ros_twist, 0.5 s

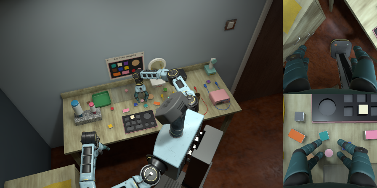R 490 -358 50, -27 28 -92, 71 70 0, 37, tips 19 -27 131, 19 27 132, -19 26 131, -19 -26 131. L 407 240 248, 0 0 -100, 0 -100 0, 112, tips 19 66 131, 19 -66 131, -19 -66 131, -19 66 131. Base. Camera -125 524 1440, 36 -52 -78, -85 -52 -5

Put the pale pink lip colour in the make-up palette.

right_twist: {linear: {x: -0.002, y: -0.008, z: -0.037}, angular: {x: 0.00, y: 0.00, z: 0.00}}
right_gripper: {position: 0.036}
right_thumb: {thumb_x: 0.000, thumb_y: 0.002, thumb_z: 0.000}
right_index: {index_x: 0.000, index_y: 0.000, index_z: 0.000}
right_middle: {middle_x: 0.000, middle_y: 0.000, middle_z: 0.000}
right_ring: {ring_x: 0.000, ring_y: 0.000, ring_z: 0.000}
left_twist: {linear: {x: 0.000, y: 0.000, z: 0.000}, angular: {x: 0.00, y: 0.00, z: 0.00}}
left_gripper: {position: 0.112}
left_thumb: {thumb_x: 0.000, thumb_y: 0.000, thumb_z: 0.000}
left_index: {index_x: 0.000, index_y: 0.000, index_z: 0.000}
left_middle: {middle_x: 0.000, middle_y: 0.000, middle_z: 0.000}
left_ring: {ring_x: 0.000, ring_y: 0.000, ring_z: 0.000}
cmd_vel: {linear: {x: 0.000, y: 0.000}, angular: {z: 0.000}}
